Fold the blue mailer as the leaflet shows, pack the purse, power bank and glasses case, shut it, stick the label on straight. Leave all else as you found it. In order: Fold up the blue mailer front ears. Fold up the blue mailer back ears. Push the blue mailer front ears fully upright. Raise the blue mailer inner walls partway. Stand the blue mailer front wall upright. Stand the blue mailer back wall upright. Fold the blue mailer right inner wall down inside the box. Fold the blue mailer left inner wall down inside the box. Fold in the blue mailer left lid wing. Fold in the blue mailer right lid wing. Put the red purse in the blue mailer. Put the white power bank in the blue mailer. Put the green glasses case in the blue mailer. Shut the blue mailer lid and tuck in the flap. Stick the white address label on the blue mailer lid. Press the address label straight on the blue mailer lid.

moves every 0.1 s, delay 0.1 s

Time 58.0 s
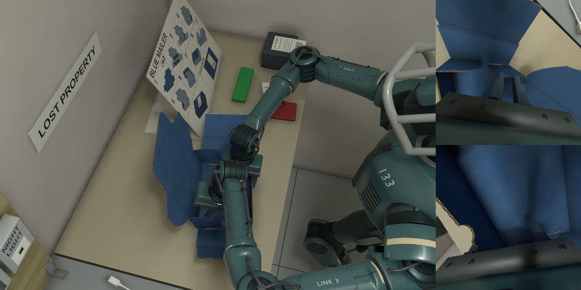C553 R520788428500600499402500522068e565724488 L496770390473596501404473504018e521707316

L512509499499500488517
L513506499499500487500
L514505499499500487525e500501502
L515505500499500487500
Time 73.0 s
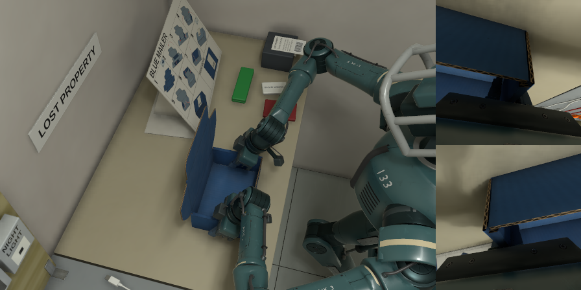C553 R514785445455589511474499403009e579728501 L500787390454588511475499403025e522717312

L498515499498500500500
L498516499499500500500
L498514499
L498506500502500501500e500499500
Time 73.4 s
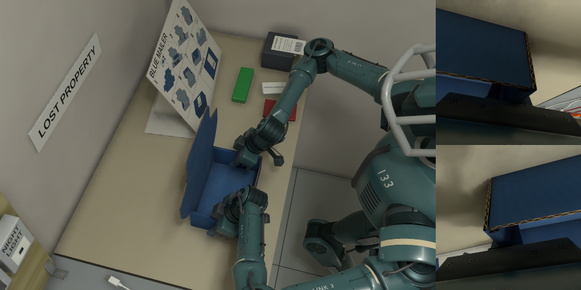C553 R514785445455589512473500404009e579728501 L499788390455589509474497404025e521717313

L499496501504499501520e501496495
L501476500504499503500e502490492
Re501498501 L503457499502500505500e502480490
L504453496502503506500e504475488
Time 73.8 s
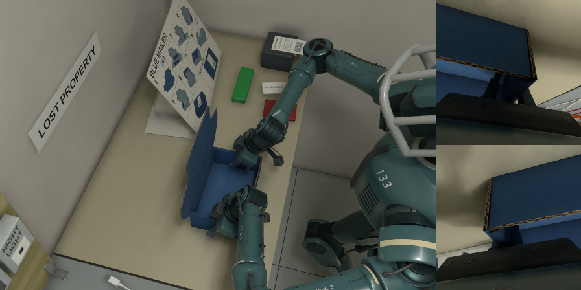C553 R514785445455589512474500403009e579728501 L499784390455589512474500403038e522715311

L503459493502506506500e507480481
L497470488502510506500e511486473
L492481485502514504500
L488487484502517503500
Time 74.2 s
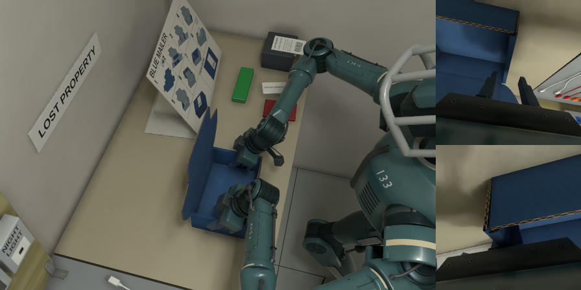C553 R514785445455589511474500403009e579728501 L500767387449584519466501406045e524706303

L487489484502518504500
L487490483502518504500
L487489483502518504500
L486489486502518504500
